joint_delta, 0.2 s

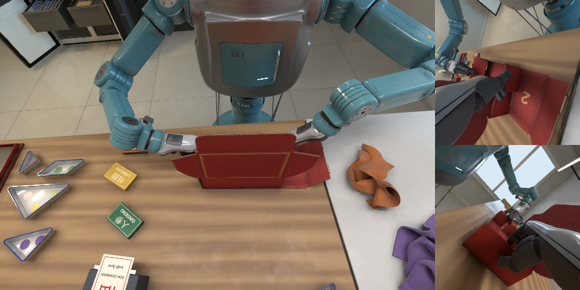R joints 58 45 -44 98 109 -67 -64, 502 -129 57, 5 38 -92, -7 92 38, 10, tips 16 35 124, 18 75 127, 6 44 70. L joints 86 50 -75 117 81 -66 -46, 496 146 60, 39 14 -91, 20 95 23, 0, tips 64 -96 80, 23 -80 105, 5 -84 111. Torso joints 185. Base. Camera 808 -10 633, -52 -11 -84, -10 99 -7

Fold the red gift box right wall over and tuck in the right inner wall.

R501498498498499498500490t501511498i502495500m500500500 L500494491498486491508500t500500500i502497501m499502500 B500500500
